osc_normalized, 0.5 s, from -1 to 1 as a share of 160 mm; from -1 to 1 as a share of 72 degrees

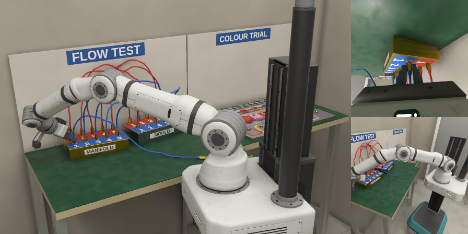R 511 -551 876, -57 -49 -66, 64 -76 1, 14. Base. Camera 451 1033 1532, -22 -91 -35, -97 24 -2

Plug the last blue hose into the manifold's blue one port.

[-0.005, -0.005, -0.087, 0.006, -0.007, 0.001, 0.99, 0.000, 0.000, 0.000]
